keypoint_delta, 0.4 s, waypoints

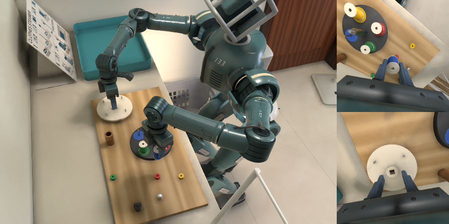R -234 970 951, 0 100 -1, 32 -1 -95, 48. L -35 902 649, 0 100 0, 62 0 -79, 30. Base. Camera 1045, 0 74 68, 100 0 0

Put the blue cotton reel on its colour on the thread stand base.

R500500500500500500500500500 L442480609494500507504500495 B500500500
